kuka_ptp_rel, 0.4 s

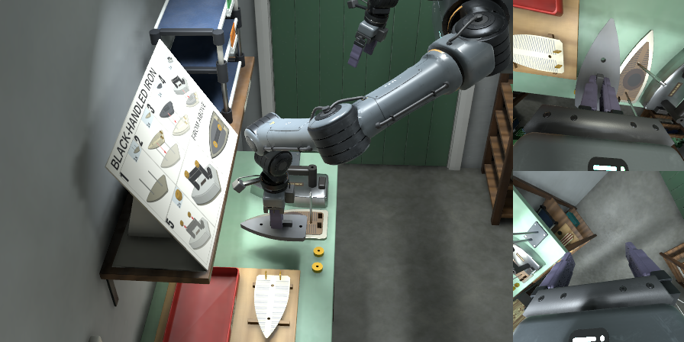R joints 0 100 -48 142 -31 -37 -33, 244 -369 1021, 27 0 -96, -47 -87 -13, 94. L joints 76 38 -112 89 -59 -10 -42, 461 238 921, 0 0 -100, -4 -100 0, 12. Torso joints 671. Base. Camera 325 1468 2178, 11 -74 -66, -99 -9 -6

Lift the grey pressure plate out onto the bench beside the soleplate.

R: PTP_REL {A1 0.00, A2 -0.16, A3 0.06, A4 -0.02, A5 -0.12, A6 -0.08, A7 0.03}
L: PTP_REL {A1 -6.93, A2 -5.01, A3 -2.54, A4 -11.35, A5 7.78, A6 0.59, A7 -5.12}
L: GRIP(0.0)
